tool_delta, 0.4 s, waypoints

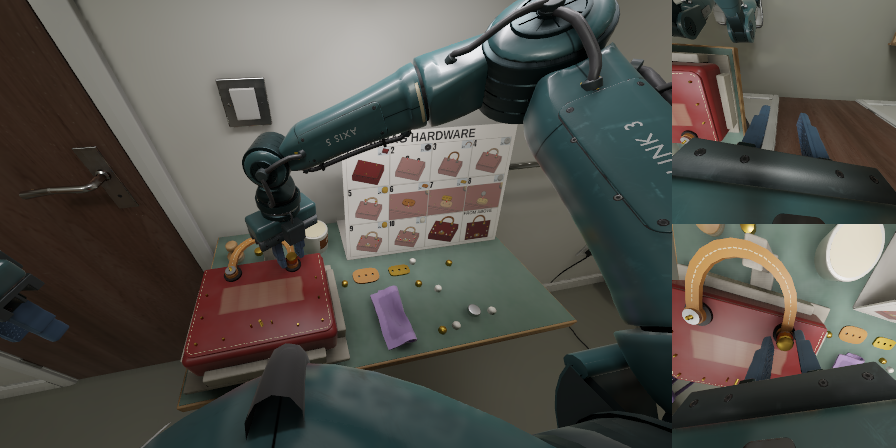R -90 366 299, 0 100 0, 77 0 64, 30. L -393 310 129, -1 100 1, -100 -1 -2, 39. Base. Head -10 43. Camera 482, 0 68 73, 100 0 0

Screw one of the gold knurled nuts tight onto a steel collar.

R500500500500500396500 B500500500
